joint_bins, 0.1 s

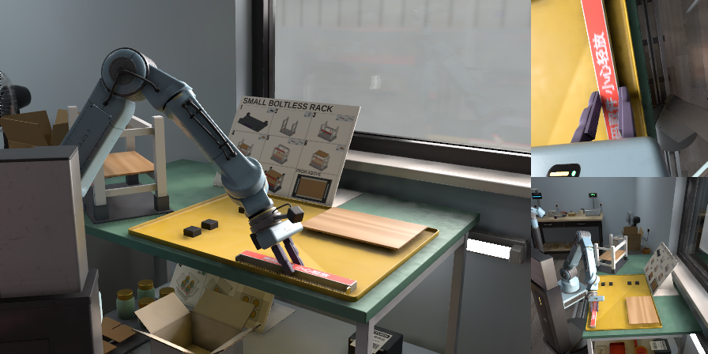R joints 76 28 -34 114 -18 15 -138, -110 -512 22, -41 -40 -82, -70 71 1, 25. Torso joints 413. Base. Camera -1157 -288 492, 95 -16 -26, -17 -99 0

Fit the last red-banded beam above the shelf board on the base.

128 125 128 126 126 133 126 54 128 128 128 128
